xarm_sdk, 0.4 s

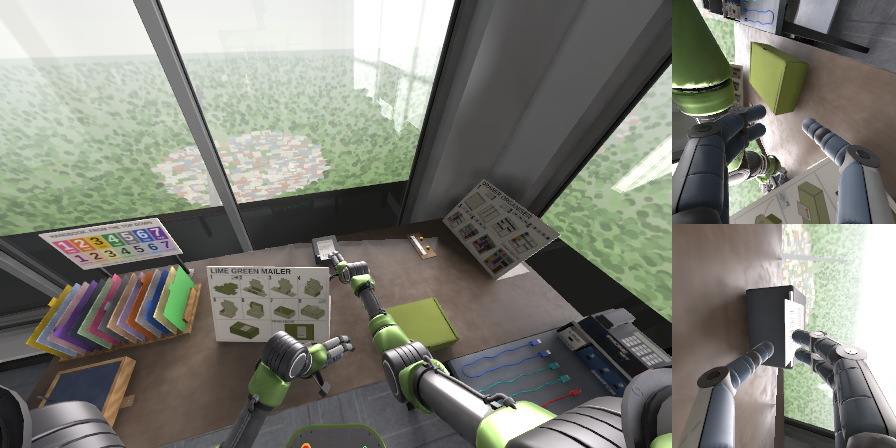R 748 -1 77, 85 42 -32, 29 14 95, 21, tips 0 -20 146, 12 17 147, -12 19 147. L 337 -28 181, 35 -75 -56, -23 51 -83, 39, tips 0 29 146, 12 -28 147, -12 -28 146. Base. Camera 116 -1 896, 73 -2 -69, -2 -100 0
right.set_servo_cartesian([748.0, -0.8, 76.5, 108.9, 0.0, 116.6])
right.set_gripper_position(142)
right.move_thumb(0.0, -20.1, 145.5)
right.move_index(11.5, 17.2, 147.0)
right.move_middle(-11.5, 18.9, 146.9)
left.set_servo_cartesian([336.6, -27.7, 180.6, -123.9, 0.3, -154.9])
left.set_gripper_position(266)
left.move_thumb(0.0, 29.0, 145.6)
left.move_index(11.5, -27.7, 146.7)
left.move_middle(-11.5, -27.5, 146.5)
base.move(0.0, 0.0, 0.0)

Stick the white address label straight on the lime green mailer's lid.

right.set_servo_cartesian([761.3, 7.1, 77.0, 109.0, 0.0, 116.6])
right.set_gripper_position(33)
right.move_thumb(0.0, -12.1, 145.5)
right.move_index(11.5, 7.8, 147.1)
right.move_middle(-11.5, 9.6, 147.0)
left.set_servo_cartesian([336.3, -27.9, 180.6, -123.9, 0.3, -155.0])
left.set_gripper_position(265)
left.move_thumb(0.0, 28.5, 146.1)
left.move_index(11.5, -27.3, 146.2)
left.move_middle(-11.5, -27.1, 146.4)
